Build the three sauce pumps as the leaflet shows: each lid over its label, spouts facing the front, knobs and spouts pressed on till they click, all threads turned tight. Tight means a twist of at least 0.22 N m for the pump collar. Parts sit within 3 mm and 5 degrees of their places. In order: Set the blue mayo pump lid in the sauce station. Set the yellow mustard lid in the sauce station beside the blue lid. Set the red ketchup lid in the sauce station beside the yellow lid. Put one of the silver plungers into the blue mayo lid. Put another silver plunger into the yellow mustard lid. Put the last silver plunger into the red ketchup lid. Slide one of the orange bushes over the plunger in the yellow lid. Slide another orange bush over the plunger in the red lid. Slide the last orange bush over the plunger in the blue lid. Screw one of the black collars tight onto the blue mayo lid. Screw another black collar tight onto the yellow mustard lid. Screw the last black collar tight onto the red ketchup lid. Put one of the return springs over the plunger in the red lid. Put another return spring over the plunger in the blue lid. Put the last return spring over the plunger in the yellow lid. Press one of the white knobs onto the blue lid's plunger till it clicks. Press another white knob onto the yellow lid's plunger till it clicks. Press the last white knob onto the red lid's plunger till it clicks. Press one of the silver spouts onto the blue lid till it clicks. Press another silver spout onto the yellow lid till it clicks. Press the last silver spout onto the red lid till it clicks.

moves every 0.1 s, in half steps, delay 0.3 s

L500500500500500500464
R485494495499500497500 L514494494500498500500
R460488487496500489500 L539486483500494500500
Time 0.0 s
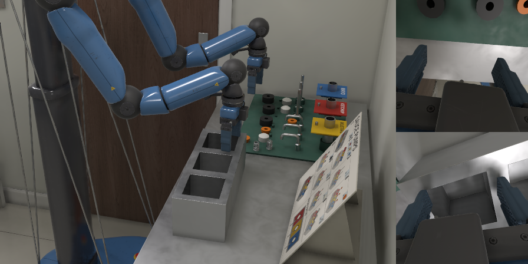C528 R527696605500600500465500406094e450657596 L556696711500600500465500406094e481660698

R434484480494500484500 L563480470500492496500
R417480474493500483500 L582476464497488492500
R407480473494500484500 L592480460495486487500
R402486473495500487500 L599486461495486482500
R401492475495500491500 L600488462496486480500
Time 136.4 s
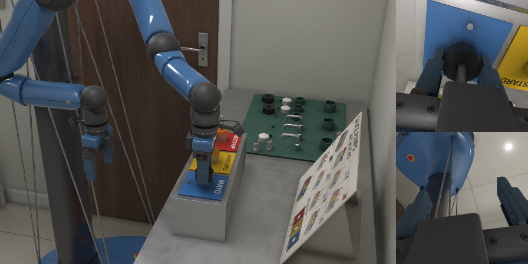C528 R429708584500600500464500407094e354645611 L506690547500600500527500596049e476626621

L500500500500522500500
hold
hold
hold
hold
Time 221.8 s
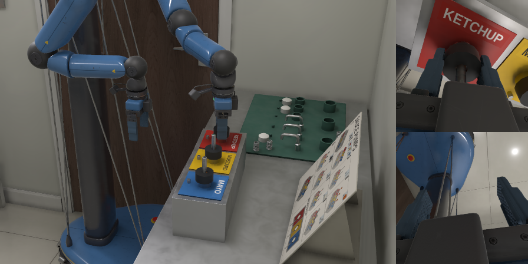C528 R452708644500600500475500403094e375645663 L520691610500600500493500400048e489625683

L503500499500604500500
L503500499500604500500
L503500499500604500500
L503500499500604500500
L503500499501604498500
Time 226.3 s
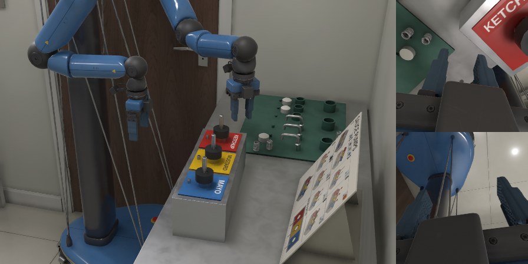C528 R452708644500600500475500403094e375645663 L537687629500600501407500464038e495637696

L520524523500464500500
L520524523501462498500
L520522523501462498500
L522520524498464499500
L522520524498464499500
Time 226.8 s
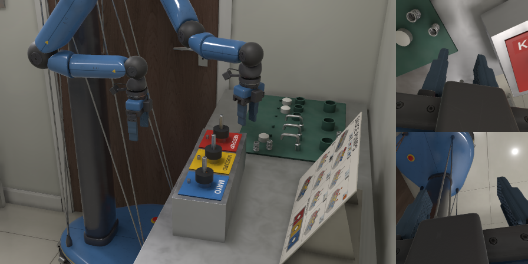C528 R452708644500600500475500403094e375645663 L542694636499600501425500434038e497640701

L522520524500464500500
L522528524500464500500
L522538524500464500500
L516546521500470500500
L510550511501482498500
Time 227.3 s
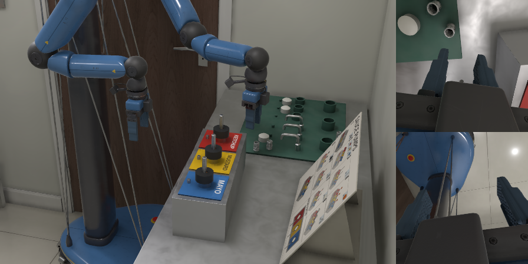C528 R452708644500600500475500403094e375645663 L548700642500600500453500412038e498642704

L506540505501492498500
L502516501
hold
hold
hold
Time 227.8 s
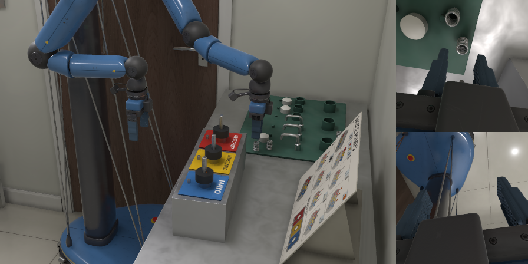C528 R452708644500600500475500403094e375645663 L552712647500600501474501403038e500642706

L502524501497498501500
L502548501
L500552500
L501542498500500500462
L500526500
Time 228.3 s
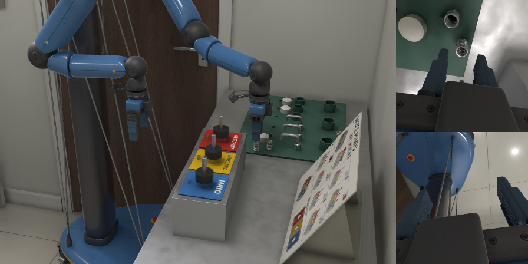C528 R452708644500600500475500403094e375645663 L552714647500600500475500403038e501642706

L500510500
hold
hold
hold
hold
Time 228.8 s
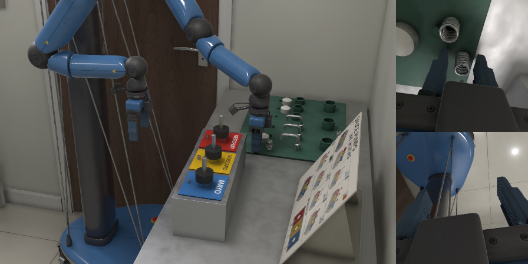C528 R452708644500600500475500403094e375645663 L553724647500600500475500403031e503638703

hold
hold
L500486500
L498468499
L494450495
L486438489
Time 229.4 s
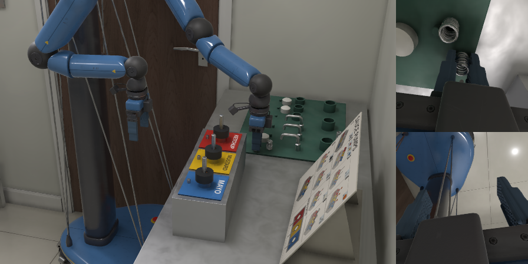C528 R452708644500600500475500403094e375645663 L553724647500600500475500403019e503638703

L474428472
L460428454
L453428446
L451428445500498500500
L453426446
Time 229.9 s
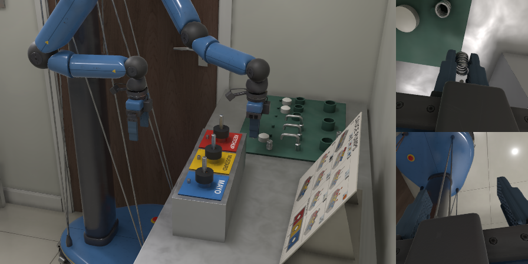C528 R452708644500600500475500403094e375645663 L550710644500600499475499403019e499642705

L456424448
L455424450501498503500
L455424450
L455422450
L456422452500500500500
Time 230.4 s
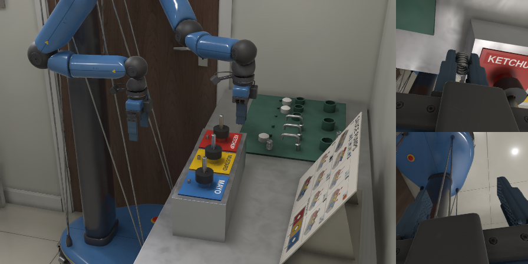C528 R452708644500600500475500403094e375645663 L535687627500600500476500403019e494638697

L459424456
L462434459500498500500
L471464468
L480496477
L488524488
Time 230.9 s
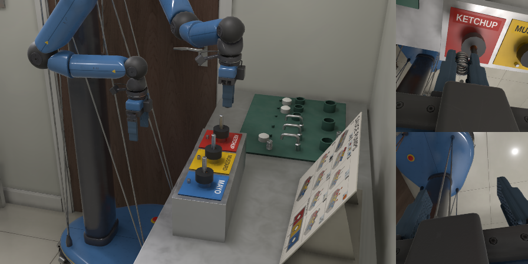C528 R452708644500600500475500403094e375645663 L523666614500600500477500403019e491628686

L497536496
L500526500
hold
hold
hold
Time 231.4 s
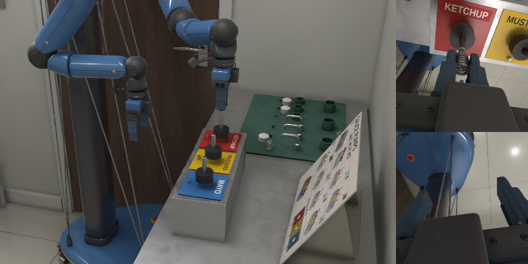C528 R452708644500600500475500403094e375645663 L519668610500600500478500403019e489624682

L502502501
L503508499
L503516499
L500522500
L499532502
L500540500
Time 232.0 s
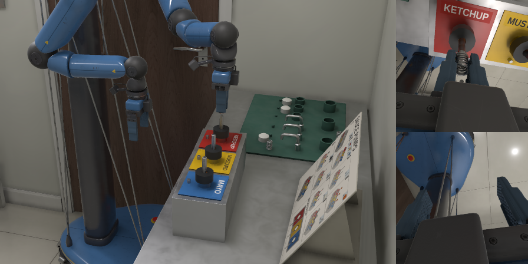C528 R452708644500600500475500403094e375645663 L520670610500600500478500403019e489625682

L500546500
L500544500
L500528500
hold
hold
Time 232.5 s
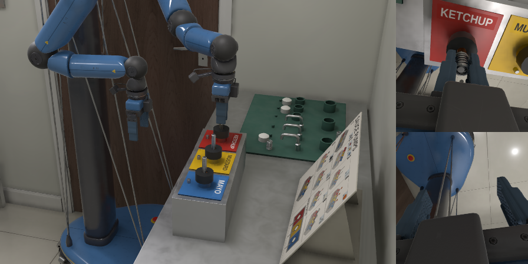C528 R452708644500600500475500403094e375645663 L520681610500600500478500403019e489626683

hold
hold
L500500500500500500515
hold
L500498500
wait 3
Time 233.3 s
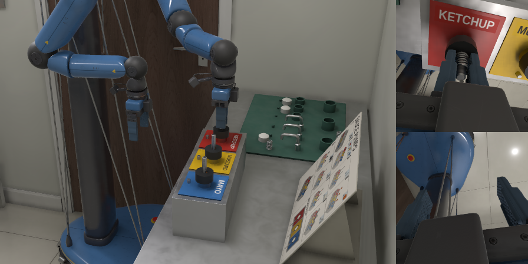C528 R452708644500600500475500403094e375645663 L520683610500600500478500403019e489626683

L500494500
L500472500
L501446503500500500504
L505434507
L515438516501500498500
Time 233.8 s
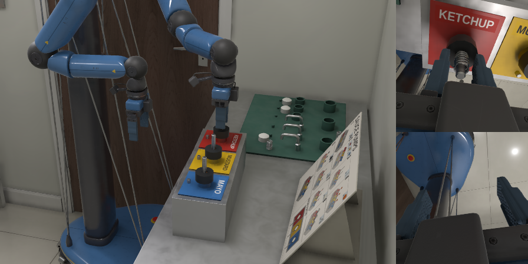C528 R452708644500600500475500403094e375645663 L520683610500600500478500403034e489626683

L534468536500500496500
L553504556499500493500
L563532568499500493500
L566544570497500492500
L568546570498502490500
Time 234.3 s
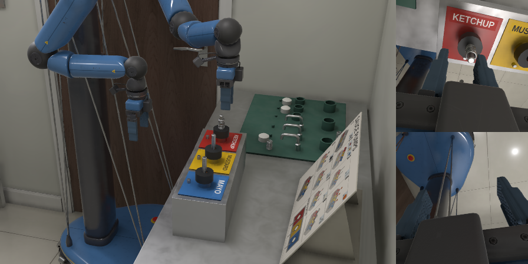C528 R452708644500600500475500403094e375645663 L524669614502600499478500403038e490628685

L569542573498502490500
L569540573498500490500
L569538573499500488500
L569536573499500488500
L571534574498500490500
